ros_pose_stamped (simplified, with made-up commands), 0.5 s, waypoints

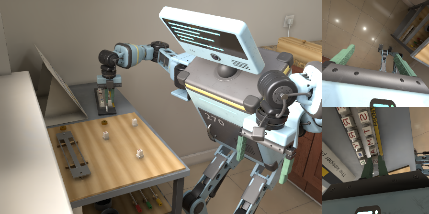R 270 -568 51, 1 -1 -100, -88 47 -1, 15. L 421 323 229, 0 0 -100, 0 -100 0, 110. Base. Camera 1056 626 697, -62 -66 -43, -74 68 3
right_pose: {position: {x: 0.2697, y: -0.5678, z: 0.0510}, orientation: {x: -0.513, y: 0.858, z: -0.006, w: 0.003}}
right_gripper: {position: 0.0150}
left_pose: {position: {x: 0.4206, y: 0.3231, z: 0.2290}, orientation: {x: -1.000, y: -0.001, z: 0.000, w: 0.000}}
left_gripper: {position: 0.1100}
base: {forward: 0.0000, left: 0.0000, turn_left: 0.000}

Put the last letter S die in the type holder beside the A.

right_pose: {position: {x: 0.2698, y: -0.5681, z: 0.0428}, orientation: {x: -0.513, y: 0.858, z: -0.006, w: 0.003}}
right_gripper: {position: 0.0000}
